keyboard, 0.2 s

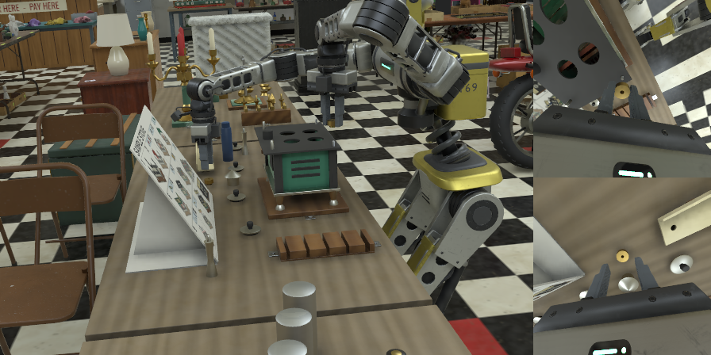R -198 531 1753, 0 100 0, 15 0 99, 44. L 137 369 1508, 0 100 0, 78 0 -63, 24. Base. Camera 596, -2 32 95, 100 6 0

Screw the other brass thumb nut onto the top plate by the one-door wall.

R> f8 L> f7 x24
